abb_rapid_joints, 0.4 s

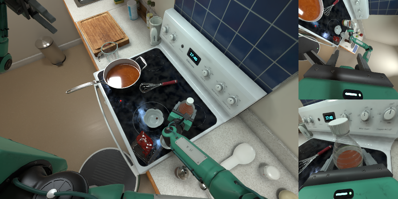R joints 59 80 -109 117 -32 -58 -55, 528 -491 122, 90 -24 -35, -26 -97 0, 83. L joints 68 24 -30 102 -73 97 -118, 525 49 522, -19 -77 -61, -15 -59 80, 60. Torso joints 852. Camera 189 -406 823, 43 16 -89, 28 -96 -3
T_ROB_R: MoveAbsJ [59.1,80.0,-108.7,116.6,-31.6,-57.7,-55.3], vmax, fine, tool0;
T_ROB_R: g_MoveTo 83.0;
T_ROB_L: MoveAbsJ [67.7,24.0,-30.4,102.0,-72.5,96.9,-117.6], vmax, fine, tool0;
T_ROB_L: g_MoveTo 59.5;
Set_torso [851.9];

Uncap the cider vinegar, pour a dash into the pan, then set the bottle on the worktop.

T_ROB_R: MoveAbsJ [63.7,85.8,-104.2,125.8,-23.2,-56.7,-66.0], vmax, fine, tool0;
T_ROB_R: g_MoveTo 72.8;
T_ROB_L: MoveAbsJ [71.5,20.6,-40.2,101.8,-80.0,98.5,-125.4], vmax, fine, tool0;
Set_torso [853.4];
